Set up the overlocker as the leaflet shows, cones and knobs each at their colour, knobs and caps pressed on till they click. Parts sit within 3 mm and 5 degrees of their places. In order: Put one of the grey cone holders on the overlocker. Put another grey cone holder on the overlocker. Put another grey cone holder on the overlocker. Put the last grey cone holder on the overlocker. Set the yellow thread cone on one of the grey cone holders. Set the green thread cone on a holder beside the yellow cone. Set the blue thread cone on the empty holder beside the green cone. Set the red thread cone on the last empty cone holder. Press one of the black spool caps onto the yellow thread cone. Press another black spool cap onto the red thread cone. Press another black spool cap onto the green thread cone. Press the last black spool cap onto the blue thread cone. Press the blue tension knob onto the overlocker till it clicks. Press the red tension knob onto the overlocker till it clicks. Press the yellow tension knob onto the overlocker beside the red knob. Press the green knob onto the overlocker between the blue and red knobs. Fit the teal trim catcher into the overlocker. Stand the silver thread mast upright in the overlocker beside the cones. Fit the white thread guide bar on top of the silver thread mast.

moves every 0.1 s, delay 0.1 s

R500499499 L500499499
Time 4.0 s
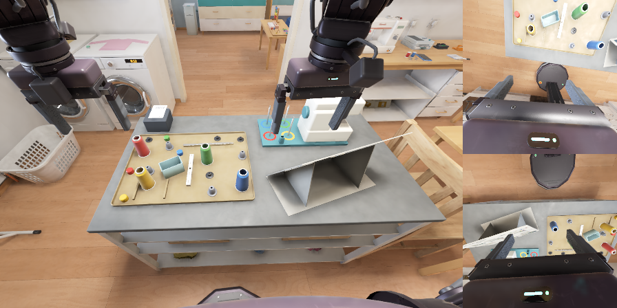C549 R533561324500600500400500491110e587491271 L427563326500600500600500509110e398493256 E494548

R500497499 L500497499
R501490499e498491501 L501490498e501491502
R501482498e499482501 L501481498e501482502
R500477498e498478502 L501476498e502478502
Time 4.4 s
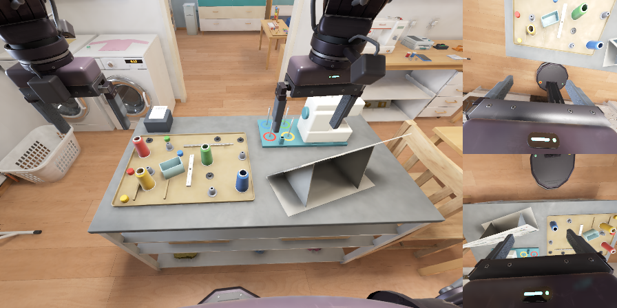C549 R533560324500600500400500491110e587492270 L427562326500600500600500509110e398494256 E494548

R500477498e497479502 L500477498e503479502
R500479499e498480502 L500480499e502480503
R500486499e500483504 L500486500e499484504
hold
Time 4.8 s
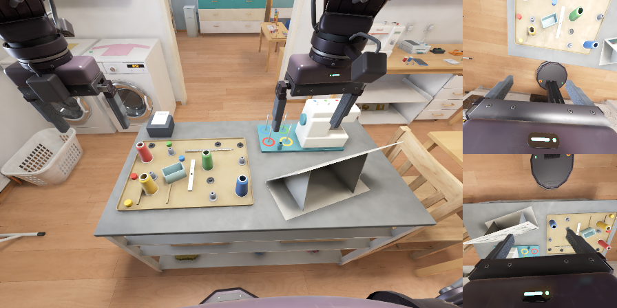C549 R533560324500600500400500491110e586492270 L426562326500600500600500509110e399493256 E494548

hold
hold
hold
hold
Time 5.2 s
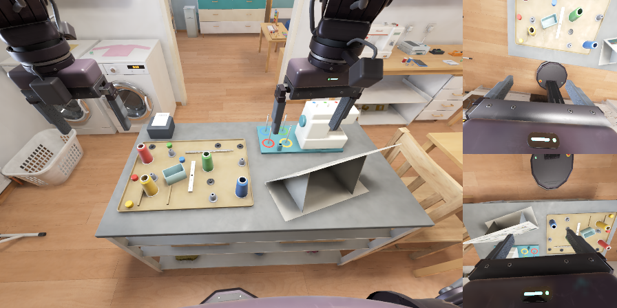C549 R533561324500600500400500491110e587491271 L426563326500600500600500509110e398493256 E494548

R501499498500500500460 L491504500500498500500e501499500
R501499499500500500460 L480510502500495500500e499500499
R500500499500500500460 L475513503500494499500e495503500
R499500499 L473514503500493499500e492507503
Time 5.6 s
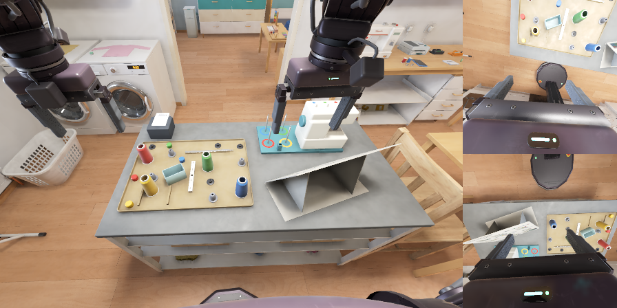C549 R533561324500600500400500491110e587491271 L421566327500600500599500514110e397493255 E494548

L471516502499493500500
R500499499500500500460 L470517500499493500500
R501499498500500500462 L470518499499493501500
L470518497499493501500
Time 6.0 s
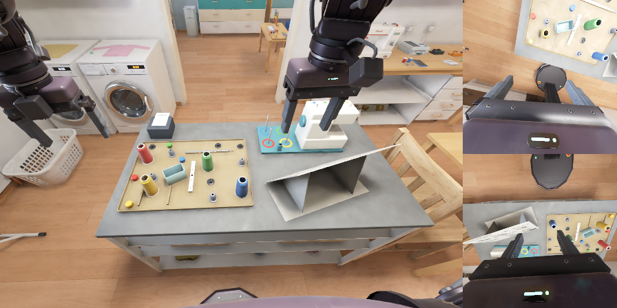C549 R533561324500600499400500491070e587491271 L408573329501600498597499525110e393496255 E494548

L472517496499493501500
L474517495499493501500
L475517495499494501500
L478515495499495500500e499502500
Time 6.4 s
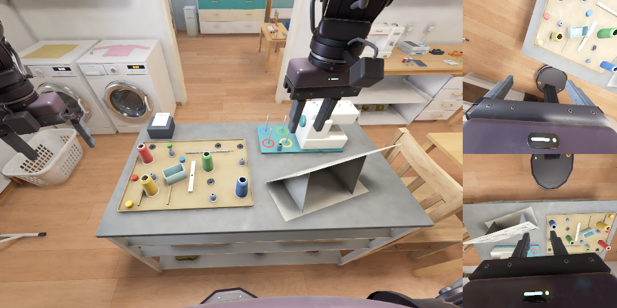C549 R533561324500600499400500491042e587491271 L395582327500600496594501535110e389501255 E494548

L488508496500497500500e503497500
L497501497
hold
hold
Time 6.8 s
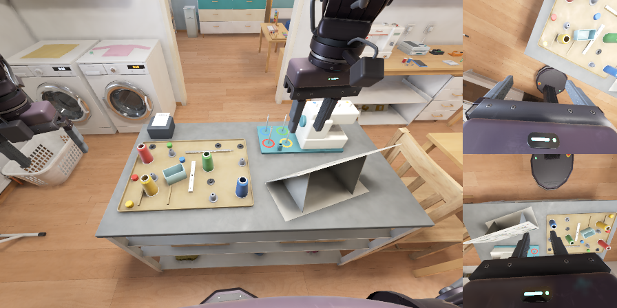C549 R533561324500600499400500491042e587491271 L390585326501600496592501538110e388501254 E494548

hold
hold
L501498499
R501499498 L502498498
hold
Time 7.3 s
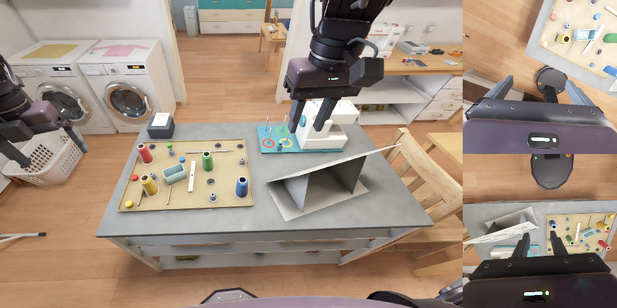C549 R533561324500600499400500491042e587491271 L390585326501600496592501538110e388501254 E494548

hold
hold
hold
B500501499
B499505498
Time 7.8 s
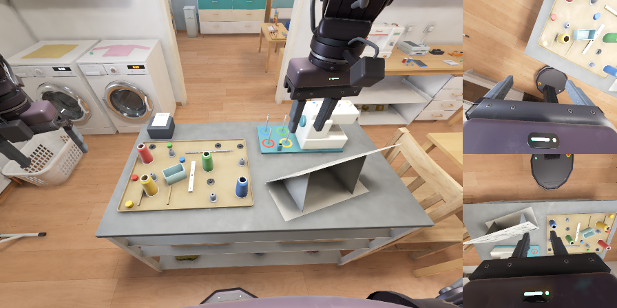C549 R533561324500600499400500491042e587491271 L391585326501600496592501538110e388501254 E494548

B498510495
B497515492
B496520490
B495525488
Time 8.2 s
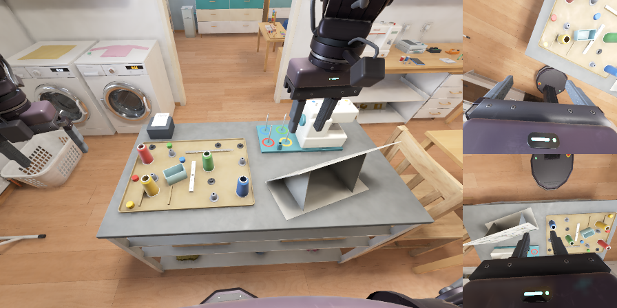C549 R533561324500600499400500491042e586491270 L390584326500600496592501538110e387501253 E494548

B494530486
B494534483
B493538481
B492542479
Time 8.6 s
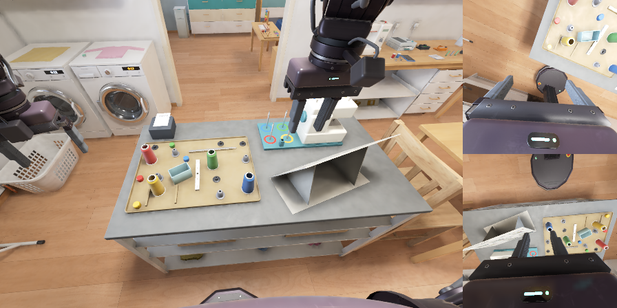C549 R533561324500600499400500491042e587491270 L390585326500600496592501538110e387501254 E494548

B492546477
B491549475
B490553474
B490555473
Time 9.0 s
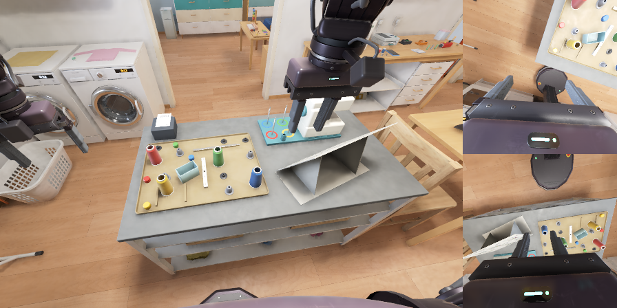C549 R533561324500600499400500491042e587491270 L390585326500600496592501538110e387501254 E494548

B490557471
B490559470
B490561470
B489562469
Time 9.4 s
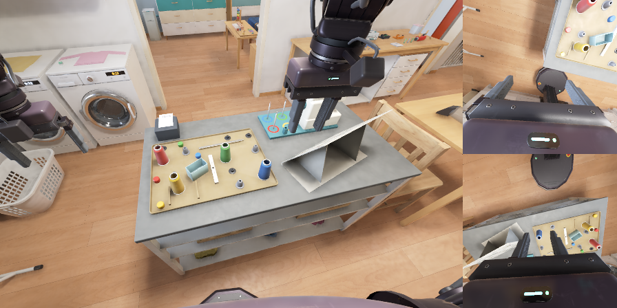C549 R533561324500600499400500491042e587491271 L390585326500600496592501538110e388501254 E494548

B489562469
B489562469
B489562469
B489562469
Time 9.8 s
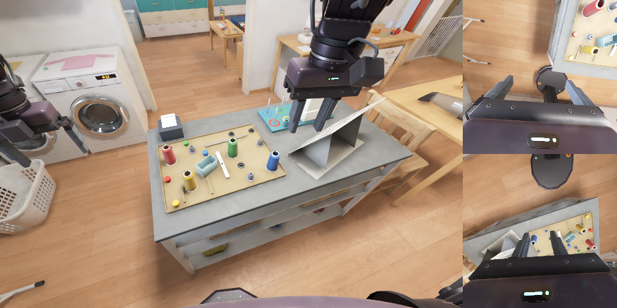C549 R533561324500600499400500491042e587491271 L391585326501600496592501538110e388501254 E494548

B489561470
R501500499 B490559471
B490557471
B490555472
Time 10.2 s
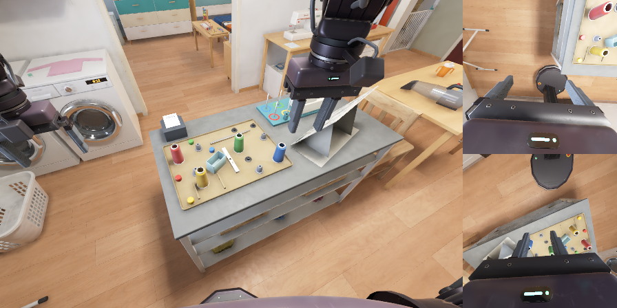C549 R533561324500600499400500491042e587491271 L391585326501600496592501538110e388501254 E494548

B491552474
B492549476
B492546477
B492542479
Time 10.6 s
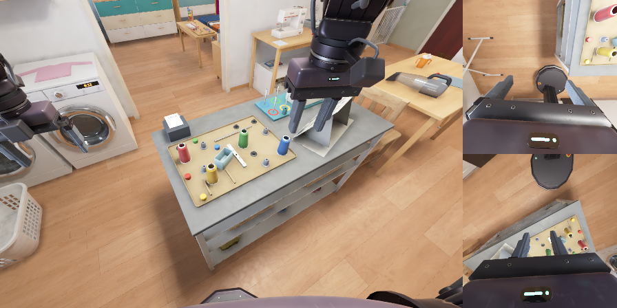C549 R533561324500600499400500491042e588491271 L391585326501600496592501538110e388501254 E494548

B493538481
B493533483
B494529485
B495525488
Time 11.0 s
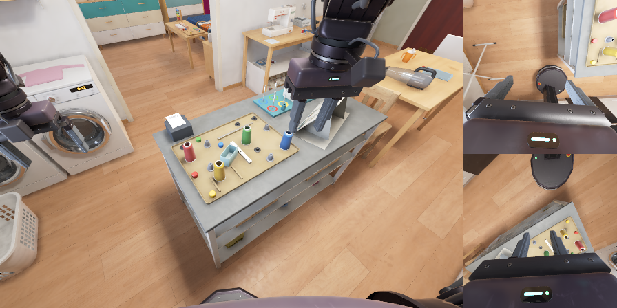C549 R533561324500600499400500491042e588491271 L391585326501600496592501538110e389501254 E494548

B496520490
B497514493
B498509495
B499505498
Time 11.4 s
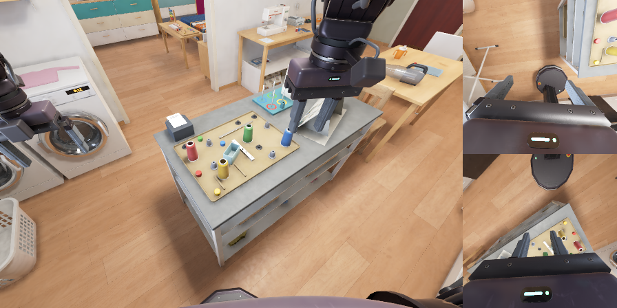C549 R533561324500600499400500491042e588491271 L391585326501600496592501538110e389501254 E494548

B501503499
B503505497
B505510494
B507517492
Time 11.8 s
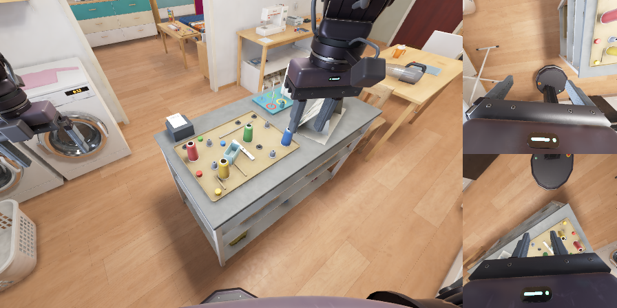C549 R533561324500600499400500491042e587491271 L391584326500600496592501538110e387501254 E494548

B510522489
B512527487
B514531484
B517535482
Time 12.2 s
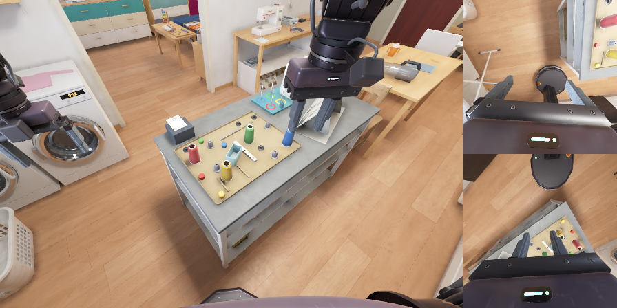C549 R533561324500600499400500491042e587491271 L390585327500600496592501538110e387501254 E494548

B519539480
B520543478
B522547476
B523550474
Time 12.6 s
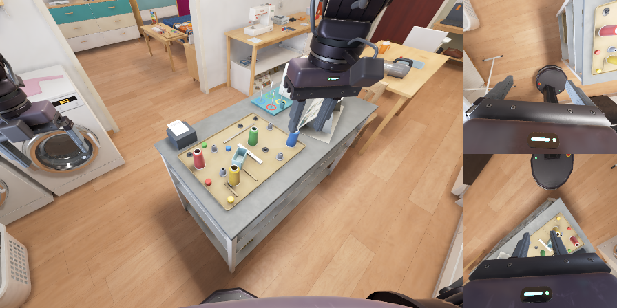C549 R533561324500600499400500491042e586491271 L390585326500600496592501538110e387501254 E494548

B525553473
B526555471
B527557470
B528558470
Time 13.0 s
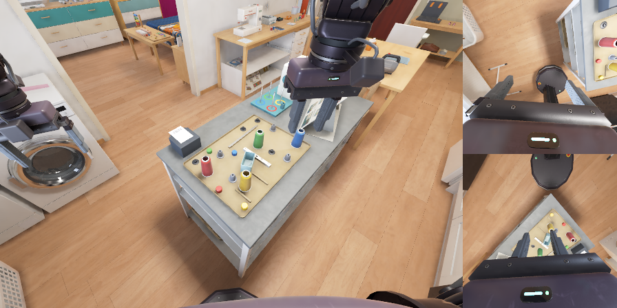C549 R533561324500600499400500491042e587491271 L391585326500600496592501538110e388501254 E494548

B529560469
B529561469
B529561468
B530561468
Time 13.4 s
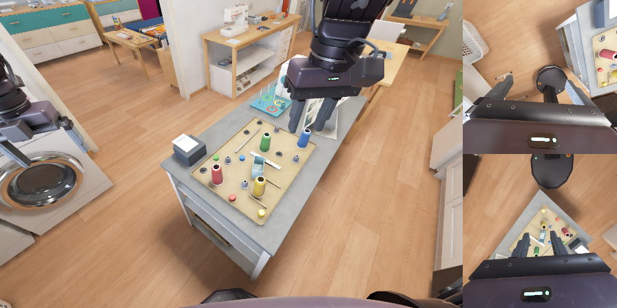C549 R533561324500600499400500491042e587491271 L391585326500600496592501538110e388501254 E494548

B529560469
B528559470
B528558470
B527556471
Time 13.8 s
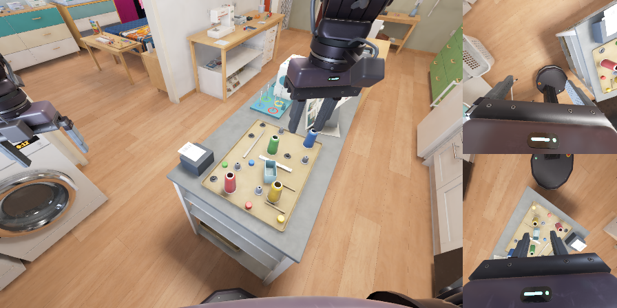C549 R533561324500600499400500491042e588491271 L391585326501600496592501538110e388501254 E494548

B525554472
B524552473
B523548475
B521545477
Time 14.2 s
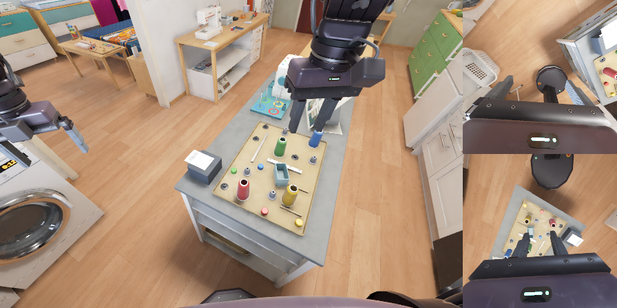C549 R533561324500600499400500491042e588491270 L391585326501600496592501538110e388501254 E494548

B519541479
B518537481
B516533483
B513529485
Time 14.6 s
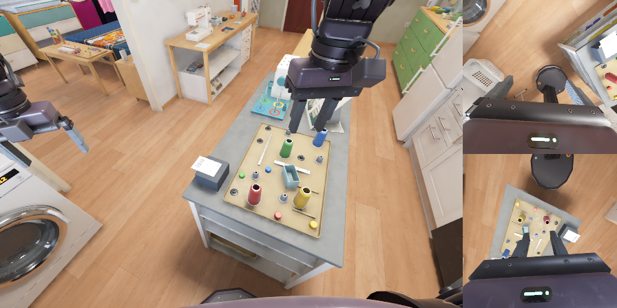C549 R533561324500600499400500491042e588491270 L391585326501600496592501538110e389501254 E494548

B511524487
B509519490
B506514493
B503509496
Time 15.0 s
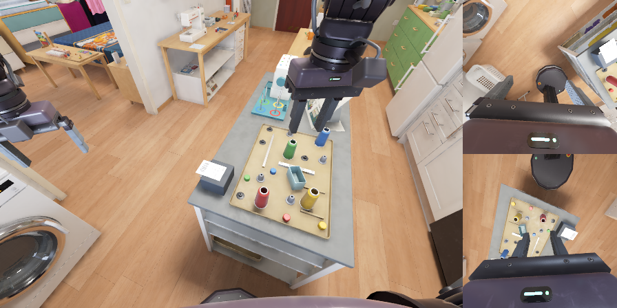C549 R533561324500600499400500491042e588491270 L391585326501600496592501538110e389501254 E494548

hold
B502503498
B503506496
B505512494
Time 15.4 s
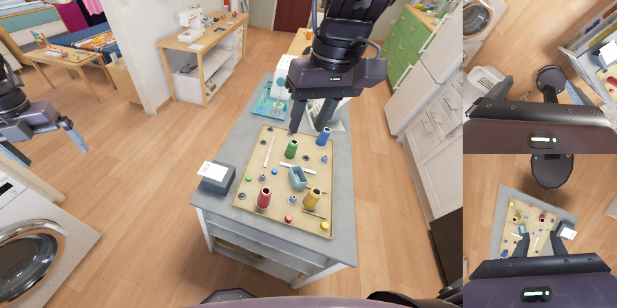C549 R533561324500600499400500491042e588491270 L391584326500600496592501538110e388501254 E494548

B508517492
B511523489
B512528486
B514532484
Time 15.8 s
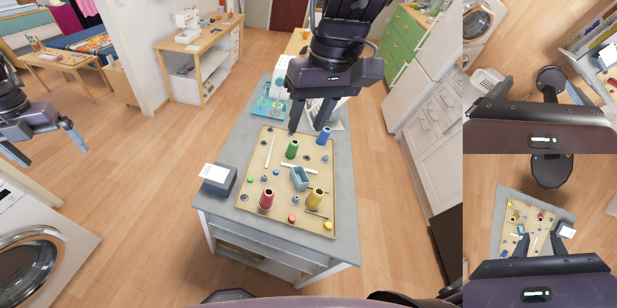C549 R533561324500600499400500491042e586491271 L390584327500600496592501538110e387501255 E494548

B517535482
B519539479
B520544477
B522548476
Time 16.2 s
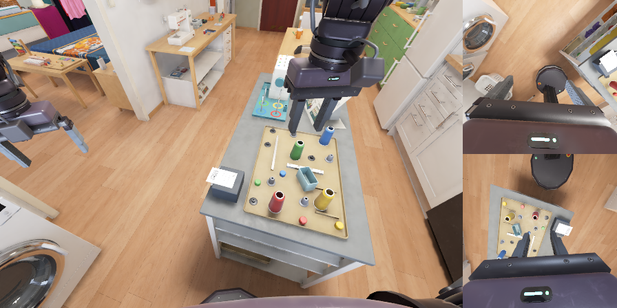C549 R533561324500600499400500491042e587491271 L390584326500600496592501538110e387501255 E494548

B524551474
B525553473
B526555472
B527557471
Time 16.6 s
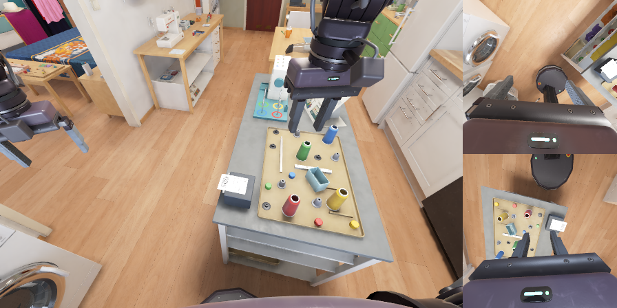C549 R533561324500600499400500491042e587491271 L391585326500600496592501538110e388501254 E494548

B528559469
B529560469
B529561469
B529561469
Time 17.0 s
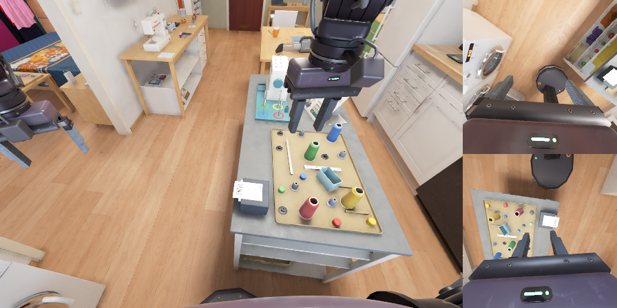C549 R533561324500600499400500491042e587491271 L390585326500600496592501538110e388501254 E494548

B529561468
B529560469
B528559469
B527558470
